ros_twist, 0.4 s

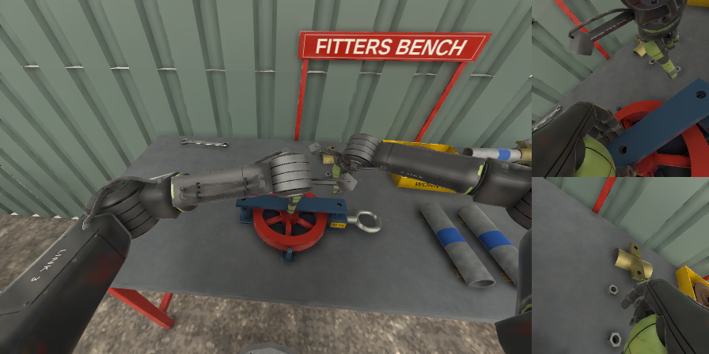R 553 -302 42, -1 1 -100, 91 -42 -1, 45, tips 15 5 122, 15 86 121, 6 43 74, -10 40 66, -21 39 59. L 445 -123 90, 3 -1 -100, -97 22 -3, 38, tips 15 -22 124, 21 -75 125, 4 -74 126, -12 -74 122, -28 -71 109. Base. Head -7 42. Camera 108 -13 495, 74 -9 -67, -12 -99 0

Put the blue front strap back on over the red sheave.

right_twist: {linear: {x: 0.000, y: 0.000, z: 0.000}, angular: {x: 0.00, y: 0.00, z: 0.00}}
right_gripper: {position: 0.020}
right_thumb: {thumb_x: 0.004, thumb_y: 0.044, thumb_z: -0.031}
right_index: {index_x: 0.004, index_y: -0.042, index_z: -0.026}
right_middle: {middle_x: 0.000, middle_y: 0.000, middle_z: 0.000}
right_ring: {ring_x: 0.000, ring_y: 0.000, ring_z: 0.000}
right_little: {little_x: 0.000, little_y: 0.000, little_z: 0.000}
left_twist: {linear: {x: -0.002, y: 0.000, z: -0.022}, angular: {x: 0.00, y: 0.00, z: 0.00}}
left_gripper: {position: 0.023}
left_thumb: {thumb_x: 0.000, thumb_y: 0.000, thumb_z: 0.000}
left_index: {index_x: 0.000, index_y: 0.000, index_z: 0.000}
left_middle: {middle_x: 0.000, middle_y: 0.000, middle_z: 0.000}
left_ring: {ring_x: 0.000, ring_y: 0.000, ring_z: 0.000}
left_little: {little_x: 0.000, little_y: 0.000, little_z: 0.000}
cmd_vel: {linear: {x: 0.000, y: 0.000}, angular: {z: 0.000}}
head: {pan: 0.00, tilt: 0.00}
